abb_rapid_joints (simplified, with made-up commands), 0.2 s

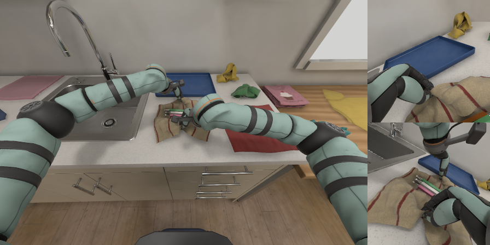R joints 79 42 -56 118 76 -100 124, 506 6 932, -1 35 -94, 100 1 0, 0, tips 11 40 102, 19 44 105, 3 46 105. L joints 92 40 -67 77 82 -63 88, 670 10 940, -1 -43 -90, -100 1 1, 0, tips 6 -41 101, 17 -39 103, 4 -48 107. Torso joints 178. Base. Head 0 35. Camera 191 0 1294, 68 0 -73, 0 -100 0
T_ROB_R: MoveAbsJ [79.3,41.9,-56.3,117.6,76.3,-99.8,123.6], v10, fine, tool0;
T_ROB_R: g_MoveTo 0.0;
T_ROB_R: Set_thumb [10.9,40.1,101.7];
T_ROB_R: Set_index [18.8,44.2,104.5];
T_ROB_R: Set_middle [2.9,45.8,105.0];
T_ROB_L: MoveAbsJ [91.8,40.2,-67.4,77.4,81.6,-62.7,87.9], v10, fine, tool0;
T_ROB_L: g_MoveTo 0.0;
T_ROB_L: Set_thumb [6.3,-41.3,101.0];
T_ROB_L: Set_index [16.9,-38.6,102.8];
T_ROB_L: Set_middle [3.9,-48.4,106.9];
Set_torso [178.5];
Set_base [0.0,0.0,0.0];
Set_head [0.0,35.0];

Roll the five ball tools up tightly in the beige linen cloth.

T_ROB_R: MoveAbsJ [79.8,41.3,-58.2,119.9,74.0,-103.2,127.9], v50, fine, tool0;
T_ROB_R: Set_thumb [16.1,62.5,88.6];
T_ROB_R: Set_index [15.8,26.4,94.5];
T_ROB_R: Set_middle [3.9,35.9,99.8];
T_ROB_L: Set_thumb [13.9,-48.6,98.5];
T_ROB_L: Set_index [16.8,-37.2,101.8];
T_ROB_L: Set_middle [4.1,-40.3,102.9];
Set_base [-0.1,-0.1,0.0];
